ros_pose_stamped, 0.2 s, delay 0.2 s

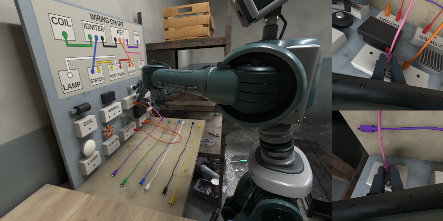R 697 -299 70, 62 -19 -76, -20 90 -38, 13. L 655 -115 225, 61 -11 -79, -19 94 -28, 13. Base. Camera 33 624 471, 49 -81 -32, -87 -49 -6
right_pose: {position: {x: 0.6971, y: -0.2988, z: 0.0701}, orientation: {x: -0.160, y: 0.925, z: -0.154, w: 0.308}}
right_gripper: {position: 0.0129}
left_pose: {position: {x: 0.6546, y: -0.1147, z: 0.2254}, orientation: {x: -0.137, y: 0.935, z: -0.106, w: 0.308}}
left_gripper: {position: 0.0129}
base: {forward: 0.0000, left: 0.0000, turn_left: 0.000}

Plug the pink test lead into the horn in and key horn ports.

right_pose: {position: {x: 0.6957, y: -0.2985, z: 0.0703}, orientation: {x: -0.161, y: 0.926, z: -0.156, w: 0.304}}
right_gripper: {position: 0.0279}
left_pose: {position: {x: 0.6532, y: -0.1145, z: 0.2254}, orientation: {x: -0.137, y: 0.935, z: -0.106, w: 0.308}}
left_gripper: {position: 0.0279}
